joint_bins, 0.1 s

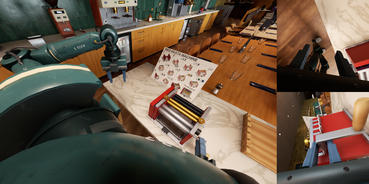R joints 24 39 -90 120 -66 -63 -173, 372 -31 118, 92 40 -4, -4 -2 -100, 21. L joints 102 106 -88 130 -83 102 -99, 260 422 263, 0 -1 -100, 82 -57 0, 60. Torso joints 493. Base. Head 48 46. Camera 83 58 572, 46 52 -72, 75 -66 0

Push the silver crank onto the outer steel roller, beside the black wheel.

128 128 128 128 128 128 128 0 128 128 128 128 128 128 128 138 128 128 128 128 128 128
